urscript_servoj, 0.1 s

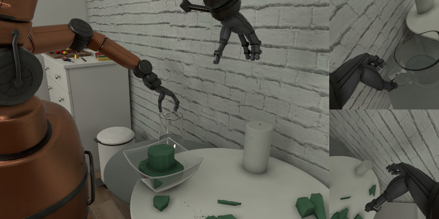R joints -20 13 -35 105 -3 23 -16, 510 -293 995, 0 0 -100, 100 0 0, 81, tips 12 -18 99, 17 97 100, 3 98 101, -11 98 98. L joints 28 71 27 65 -25 22 -30, 647 191 699, -7 -16 -98, -91 41 0, 55, tips 13 -5 105, 18 -73 105, 3 -74 105, -10 -74 102. Torso joints 21. Camera 24 -723 1089, 52 79 -33, 83 -55 -1
servoj([-0.3480, 0.2296, -0.6031, 1.8364, -0.0578, 0.4074, -0.2717]) # right
rq_move(0) # right
set_thumb([0.012, -0.018, 0.099]) # right
set_index([0.017, 0.097, 0.100]) # right
set_middle([0.003, 0.098, 0.101]) # right
set_ring([-0.011, 0.098, 0.098]) # right
servoj([0.4934, 1.2352, 0.4726, 1.1294, -0.4317, 0.3827, -0.5224]) # left
rq_move(80) # left
set_thumb([0.013, -0.005, 0.105]) # left
set_index([0.018, -0.073, 0.105]) # left
set_middle([0.003, -0.074, 0.105]) # left
set_ring([-0.010, -0.074, 0.102]) # left
set_torso([0.021])

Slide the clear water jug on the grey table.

set_thumb([0.013, -0.019, 0.099]) # right
set_index([0.017, 0.096, 0.100]) # right
servoj([0.5026, 1.2915, 0.4718, 1.0938, -0.4368, 0.3629, -0.5439]) # left
rq_move(79) # left
